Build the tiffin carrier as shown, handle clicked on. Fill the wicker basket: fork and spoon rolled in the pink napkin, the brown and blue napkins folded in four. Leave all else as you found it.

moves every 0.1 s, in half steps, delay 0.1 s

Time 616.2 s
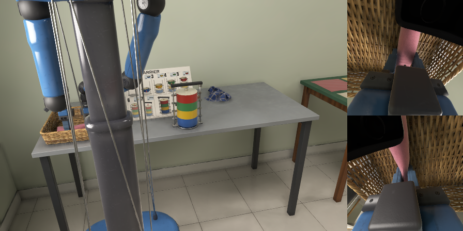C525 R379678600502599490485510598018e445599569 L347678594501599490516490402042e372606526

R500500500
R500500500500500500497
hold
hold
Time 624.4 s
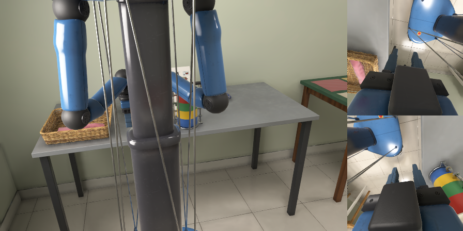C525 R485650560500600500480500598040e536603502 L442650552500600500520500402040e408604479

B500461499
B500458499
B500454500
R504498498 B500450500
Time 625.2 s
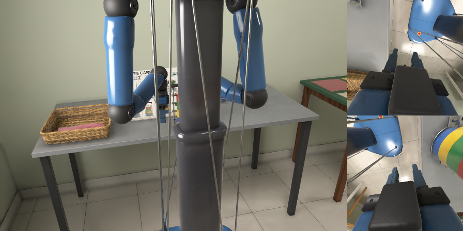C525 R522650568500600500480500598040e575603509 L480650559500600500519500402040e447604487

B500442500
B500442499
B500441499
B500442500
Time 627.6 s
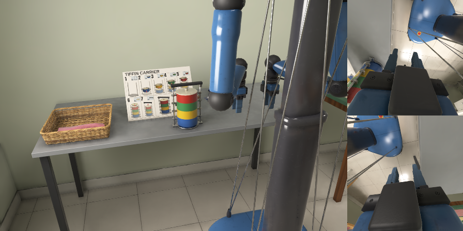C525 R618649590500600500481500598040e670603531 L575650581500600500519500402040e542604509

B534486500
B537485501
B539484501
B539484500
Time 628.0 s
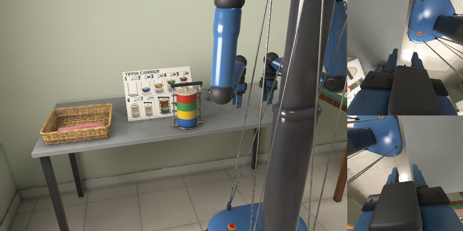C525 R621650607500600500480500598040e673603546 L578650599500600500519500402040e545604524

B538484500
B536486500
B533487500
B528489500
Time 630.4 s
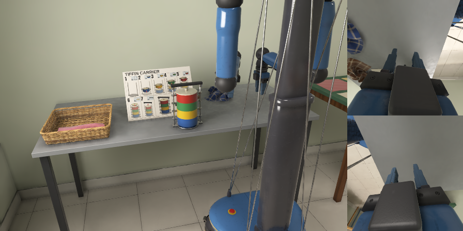C525 R624651646504600502470500596044e670605583 L578652642495600503492503400044e556606565

R492506556502486496500 L479508571505532508500
R490506553502486496500 L479508573503532508500
R490506553502488496500 L479508573504532506500
R490504553502488496500 L479508573506532506500
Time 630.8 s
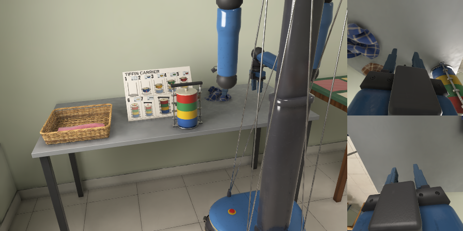C525 R622653659507600504459499591044e664606591 L572655660491599508465504406044e560606576

R490504553502486496500 L479508571505532508500
R490506553504486496500 L479508571503534508500
R492506554504488496500 L479508573504534506500
R492504554502488496500 L479508573506532506500
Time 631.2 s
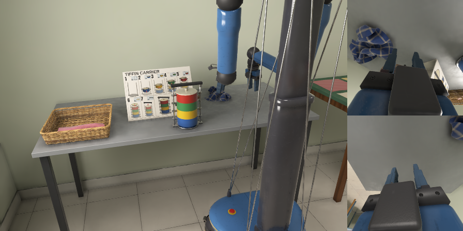C525 R620654670509599506451499587044e658605600 L568656674488599512445504417044e561604588

R490504553502486496500 L479508571506532506500
R490506553502486496500 L479508573504532506500
R490506553502488496500 L479508573504532506500
R492504552502488496500 L481508571506532506500
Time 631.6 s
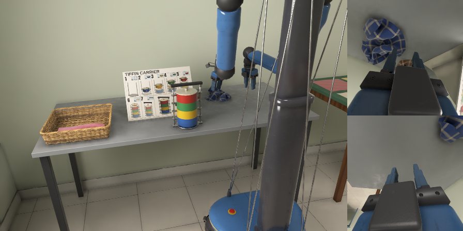C525 R618656683511599508442500581044e653603609 L563659692488597519424503435044e562601600

R492504548502488498500 L481506563506530506500
R493504542502490498500 L484504553504526506500
R494502530502492498500 L489504539502518504500
R497502520502494498500 L492502527502512502500
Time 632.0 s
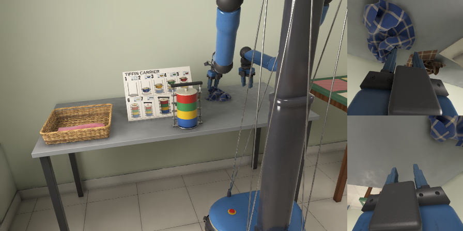C525 R616657693513599511435500576044e649601617 L559660705488596524412501453044e561596611

R499500510 L495500514502506502500
hold
L502498500
hold
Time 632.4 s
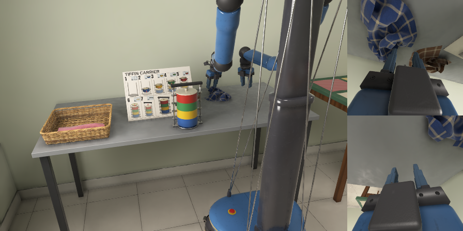C525 R616657695513598511434500575044e648600619 L558661708488596525410500456044e561595614

L500502500
L498510504500502500500
L495520508500506500500
L491532511498508498500
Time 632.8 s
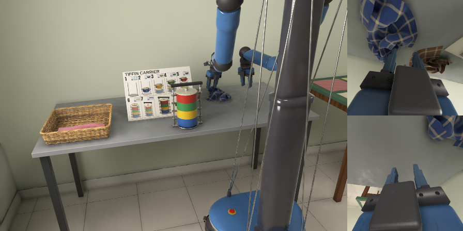C525 R616657695513598512434500575044e648600619 L558662708488596525410500457044e561594614

L489542515498510498500
L491548519500512500500
L491550517498512500500
R500500500 L493546512
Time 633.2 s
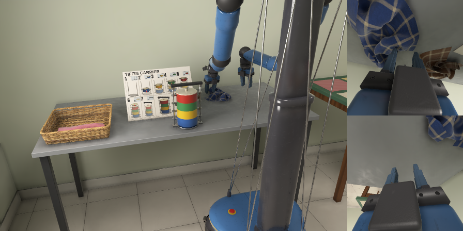C525 R616657695513598512434500575044e648600619 L556672712491596525406500465044e560591621

L498538504
L500528498
L500518498
L500512500
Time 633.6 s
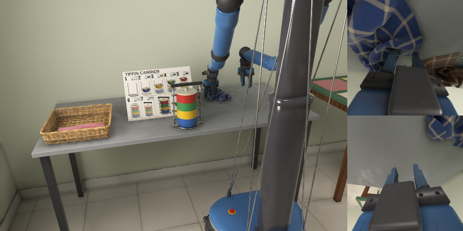C525 R616657695513598512434500575044e648600619 L555680713491597524406500466044e559585628

L500508500
L500504500500500500497
L500504500500500500508
hold
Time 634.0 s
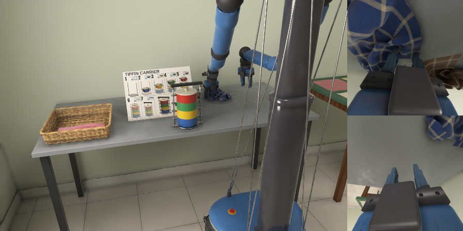C525 R616657695513598512434500575044e648600619 L555681713491597524406500466044e559583630

hold
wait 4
L502504498500500500495
L502504498500500500490
L504504498
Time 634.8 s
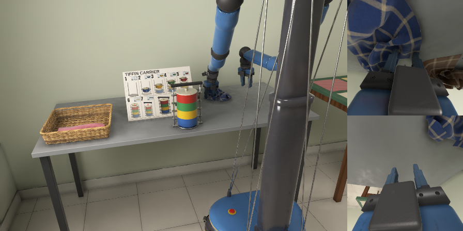C525 R616657695513598512434500575044e648600619 L555681713491597525406500466042e559583631

L506504500500500500490
L506504500500500500494
L506504500500500500490
L506504498
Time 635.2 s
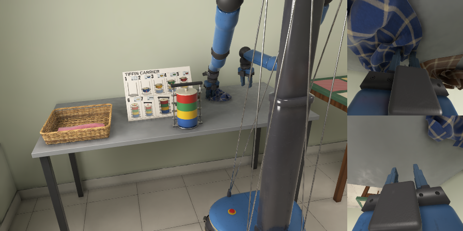C525 R616657695513598512434500575044e648600619 L556681714491596525406500467026e560582631

L506504498500500500494
L506504498
L506504500498500500495
L508504501
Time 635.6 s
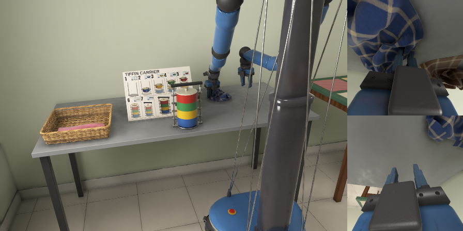C525 R616657695513598512434500575044e648600619 L557681714491596525406500467016e560582632

L506504500500500500496
L506504498
L506504498500500500495
L504504498500500500495
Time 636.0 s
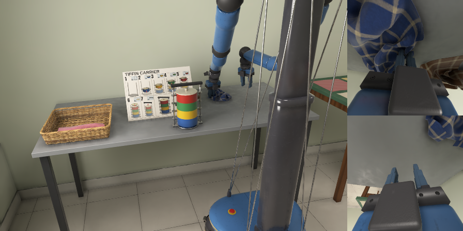C525 R616657695513598512434500575044e648600619 L559681715491596525406500467010e561580633

L502504498
L502504498
hold
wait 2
L499492490
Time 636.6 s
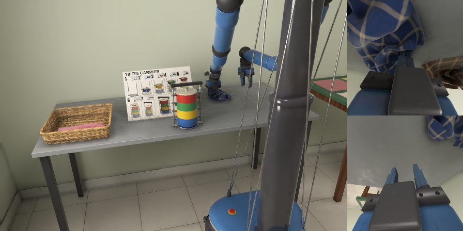C525 R616657695513598512434500575044e648600619 L559681715491596525406500467003e561580634

L497478482
L496476476498492498500
L496478472498484496500
L498486470498476496500
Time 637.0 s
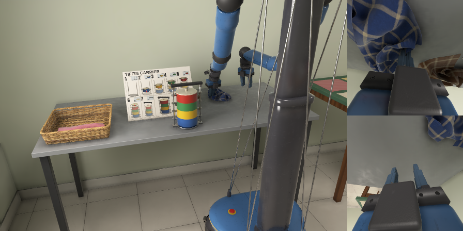C525 R616657695513598511434500575044e648600619 L559678712491597524406500465003e561588625

L498494472498470496500
L500498476498468496500
L500500474496466494500
L500498472496466494500
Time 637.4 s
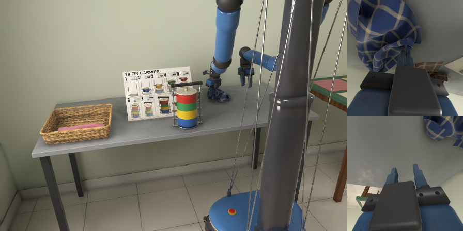C525 R616657695513598512434500575044e648600619 L558676705490597521416503446003e561592618

L500498470496466494500
L500498472498468494500
L500500472498468496500
L500500472496466496500
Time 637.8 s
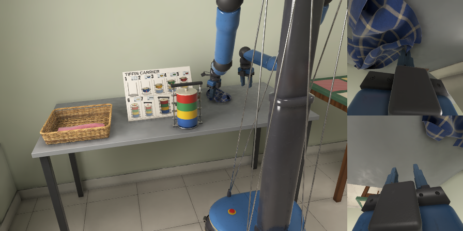C525 R616657695513598512434500575044e648600619 L558676699490598517433505426003e560595613

L500498472496466494500
L500498472496466494500
L500500472498468494500
R496500502500498500500 L500500470498468496500
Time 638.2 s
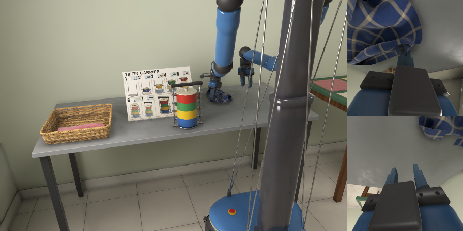C525 R616657695513598512434500575044e648600619 L558675693490599512454506411003e560597609

R490502505502494500500 L500498470496466496500
R481504511502490498500 L502498472496466494500
R477504512502488498500 L500498474498468494500
R473504516502486498500 L500500472498468494500
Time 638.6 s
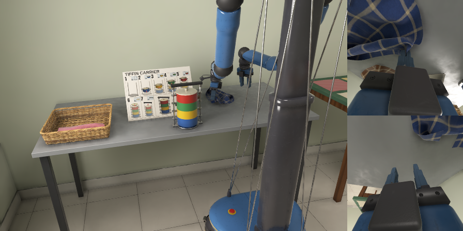C525 R614658696513598513432500573044e647599620 L559675688491599508475506403003e560599605

R473504516502484498500 L500500472496466494500
R471504518502484498500 L500498472496466494500
R471506516502484498500 L502498472496468494500
R471506518504484498500 L502498472496468496500
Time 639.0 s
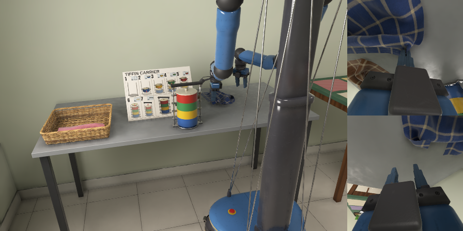C525 R608659700513598516423500564044e643597624 L559675681495600504504504400003e559601600

R473506516504486498500 L500498472496466496500
R473504516502486498500 L500500476498470494500
R475504512502486498500 L502500478498474496500
R481502511502490500500 L501498482498480498500
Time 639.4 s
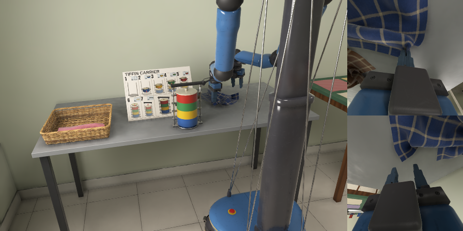C525 R601660704513597519416500555044e639595627 L559675675498600501528502404003e559602596

R487502507502494500500 L501498488498486498500
L500500494498492498500
R498500502500498500500
hold
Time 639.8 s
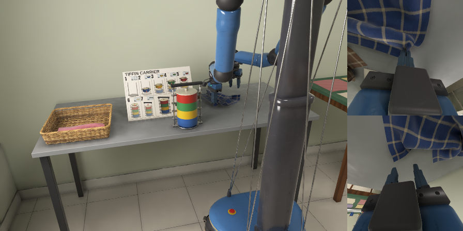C525 R598661706512597521414500550044e637593629 L559675672500600500538500408003e558603594

hold
R500510494496498502497
R501520490490498505497
R499532486485496509500
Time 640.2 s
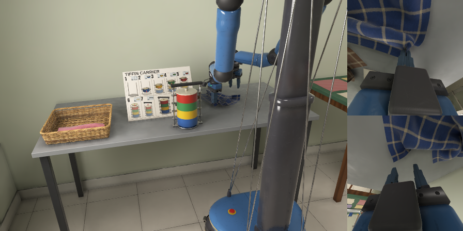C525 R598662705512597520413500549044e637593629 L559675672500600500539500408003e558603594

R499540484481492511500
R499546480477492512500
R499548482477492512500
R499546488485494507500
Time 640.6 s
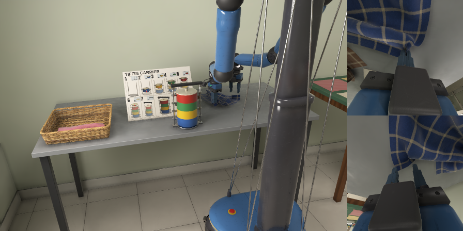C525 R598670702503600506411500545041e637591633 L559675672500600500539500408003e558603594

R498542496
R500534498
R500524498
R500516500
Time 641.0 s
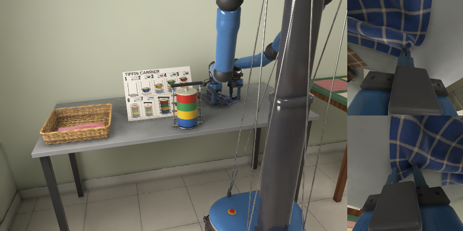C525 R598679700500600500410500543041e635587638 L559675673500600500539500408003e558603594

R500510500
hold
R502504500
L500500500
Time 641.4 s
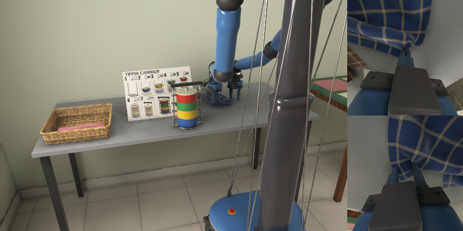C525 R598682700500600500410500543041e634586640 L559675672500600500539500408003e558603594

hold
R502504498
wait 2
R502494498
R502486500500500500497
R503480508500490500500
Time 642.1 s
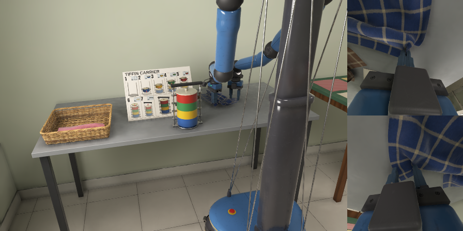C525 R598681700500600500410500543041e635586639 L559675672500600500539500408003e558603594

R505482516500478498500
R505488520500474500500
R505498518500478500500
R503502512500486500500
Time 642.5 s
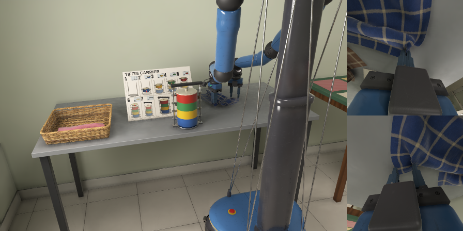C525 R599678703500600500406500533038e635586641 L559675672500600500539500408003e558603594

hold
hold
hold
R502506496
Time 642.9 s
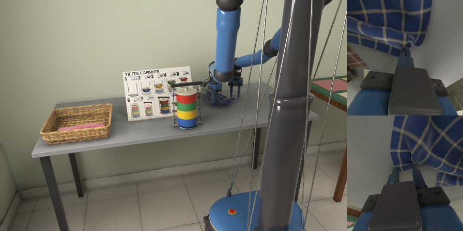C525 R599678705500600500403500525038e634584643 L559675672500600500539500408003e558603594

R502514494
R502516496
R500512498
R500508498
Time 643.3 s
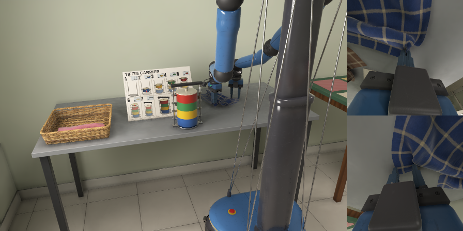C525 R599680704500600500403500525038e634583643 L559675672500600500539500408003e558603594

R500506500
R500504500
hold
hold
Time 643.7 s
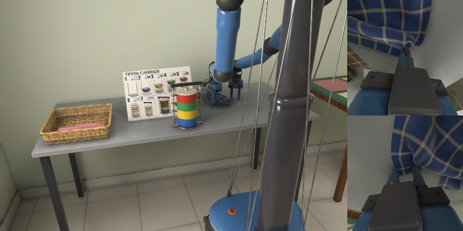C525 R599682704500600500403500525038e633581645 L559675672500600500539500408003e558603594

hold
R500502500500500498495
R498502500500500498490
R496502500
R496502500500500500486
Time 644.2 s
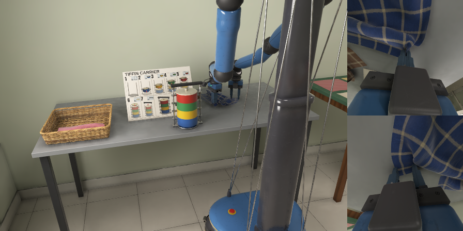C525 R599682704500600500403500525038e633581645 L559675672500600500539500408003e558603594

R496502500
R496502500500500500495
R494502500
R494502500500500500494
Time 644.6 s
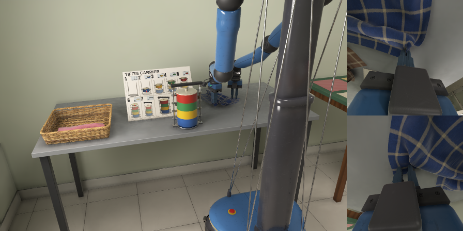C525 R598682705500600500403500525017e631579647 L559675672500600500539500408003e558603594

R494502500e480464529
R494502500500500500497e475452534
Re489480513
R496500498500500498495e503514488
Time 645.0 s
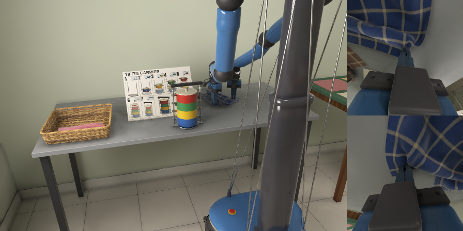C525 R597682705499600501403499525005e628572652 L559675672500600500539500408003e558603594

hold
R498500498500500500500
hold
hold
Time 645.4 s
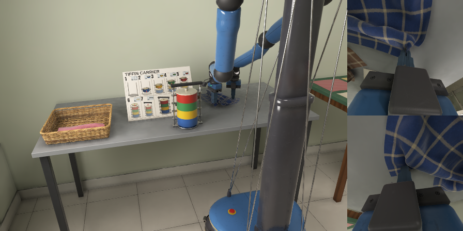C525 R596682705500600501403500525000e628574651 L559675672500600500539500408003e558603594

hold
R500496504504500498538
R504490504510502499500
R508484499512502499500
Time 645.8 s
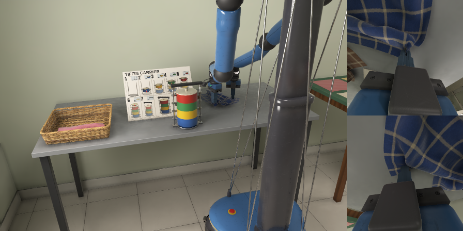C525 R596681705501600503403500525000e629576649 L559675672500600500539500408003e558603594

R514484495514504497500
R522488496518504495500
R520496495514502497500
hold
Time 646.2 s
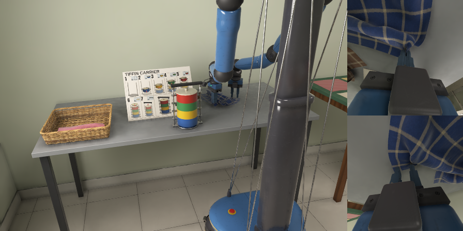C525 R599679705503599513404499527026e636590635 L559675672500600500539500408003e558603594

R500506502
R500514500 L500500500
R500514500
R500512500
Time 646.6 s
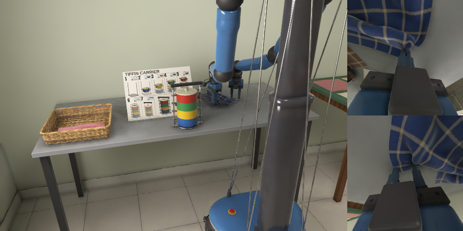C525 R600681704503599515404499527038e637591633 L559675672500600500539500408003e558603594

hold
R500502498
hold
hold
R500502500500500500495
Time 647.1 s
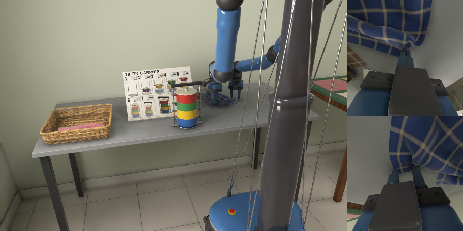C525 R600681705503599515404499527038e637590634 L559675672500600500539500408003e558603594

R498502500500500500490
R496502500
R494502502500500500490
R494502502
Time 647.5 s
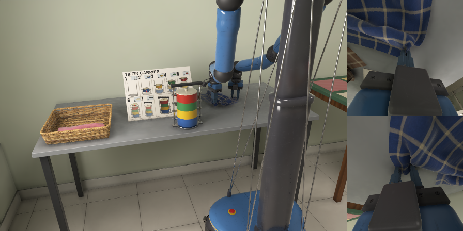C525 R599681705503599515404499527022e636590634 L559675672500600500539500408003e558603594

R494502502500500500495
R494502500
R494502500500500500495
R494502502
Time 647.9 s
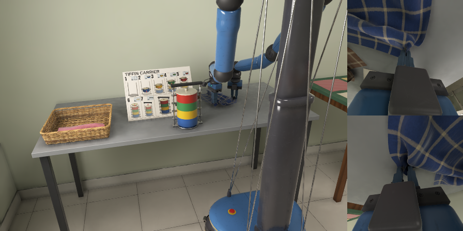C525 R598681705503599515404498527012e635589635 L559675672500600500539500408003e558603594

R494502502500500500497
R494502502
R496502502500500500495
R496502500
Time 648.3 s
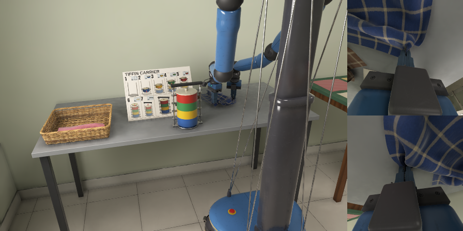C525 R597681705503599515404498527007e634588637 L559675672500600500539500408003e558603594

R498502500
hold
hold
hold
R502498500500506502500 L502496498502494500500
